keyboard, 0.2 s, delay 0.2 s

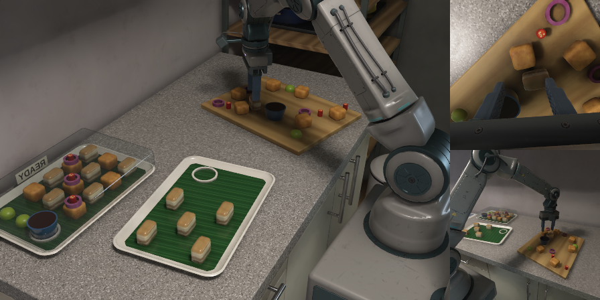R 78 602 1257, 1 100 0, -14 0 99, 56. Camera 682, 0 53 85, 100 0 0

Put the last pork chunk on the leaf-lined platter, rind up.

> d1 f1 w1 q1
